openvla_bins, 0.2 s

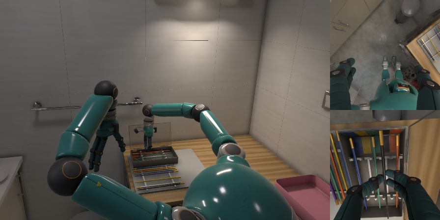R -96 224 1551, -3 94 34, -24 -33 91, 2, tips 0 -10 145, 12 8 147, -12 9 147. L -193 163 927, -3 94 33, 50 -28 82, 126, tips 0 75 145, 12 -74 147, -12 -74 147. Base. Camera 806, 2 -94 -33

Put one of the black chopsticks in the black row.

128 136 131 128 130 129 0 128 128 128 128 128 128 128 128 128 128 128 128 128 128 128 255 128 128 128 128 128 128 128 128 128 128 128 128
